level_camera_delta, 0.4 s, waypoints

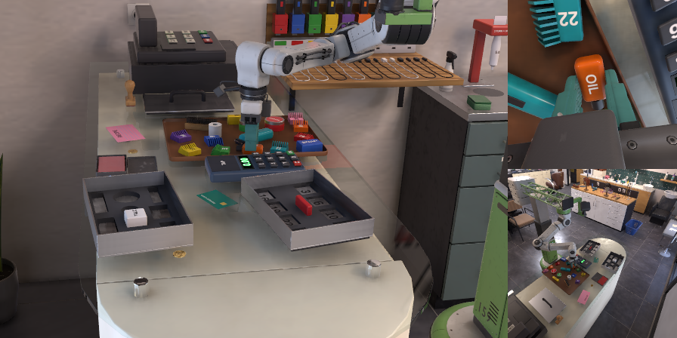R 13 629 1680, 0 100 0, -11 0 -99, 30. Base. Camera 1660, 1 38 92, 100 -3 0

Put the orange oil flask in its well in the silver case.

R500487500500500500495 B500500500
